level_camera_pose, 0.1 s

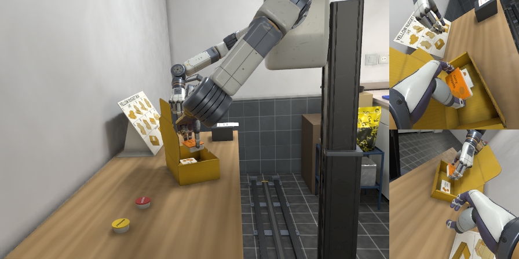R -77 299 1454, 0 100 0, -6 0 -100, 34, tips 15 23 124, 24 72 125, 6 71 125, -10 40 66, -21 39 59. L -32 348 1204, 1 100 0, 39 -1 -92, 83, tips 15 2 125, 24 -96 126, 6 -97 125, -10 -43 56, -22 -41 51. Base. Camera 1275, -2 24 97, 100 7 0
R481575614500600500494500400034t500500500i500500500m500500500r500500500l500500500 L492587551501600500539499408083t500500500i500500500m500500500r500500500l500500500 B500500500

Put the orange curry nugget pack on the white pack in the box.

L488587561500600500531500405068t500483501i499509501m500508500l501500500
